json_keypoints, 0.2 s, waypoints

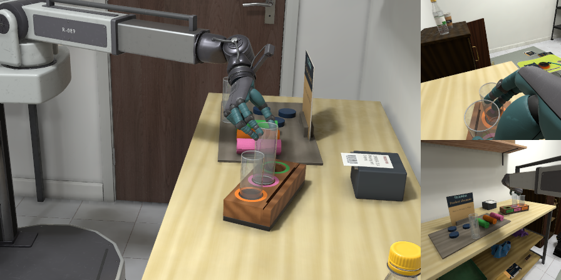R 716 -506 174, 56 -44 -70, -61 -79 1, 47, tips 15 13 122, 24 76 123, 7 75 124, -8 28 65, -17 31 56. Base. Camera 605 -1795 668, 0 93 -38, 100 1 2
{"arm": {"points": [649.0, -453.1, 257.6, 737.0, -479.3, 173.3, 696.0, -532.9, 174.2], "thumb": [14.7, 13.1, 122.1], "index": [24.0, 75.8, 123.1], "middle": [6.6, 75.3, 123.6], "ring": [-7.8, 28.4, 65.0], "little": [-16.8, 31.3, 56.3]}, "base": [0.0, 0.0, 0.000]}

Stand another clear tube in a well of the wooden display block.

{"arm": {"points": [644.8, -433.5, 310.2, 738.6, -449.7, 224.9, 686.4, -520.4, 226.2], "thumb": [14.7, 3.1, 122.1], "index": [24.0, 87.8, 123.1], "middle": [6.6, 89.3, 122.6], "ring": [-8.8, 30.4, 74.0], "little": [-17.8, 31.4, 63.3]}, "base": [-0.1, 0.0, 0.001]}
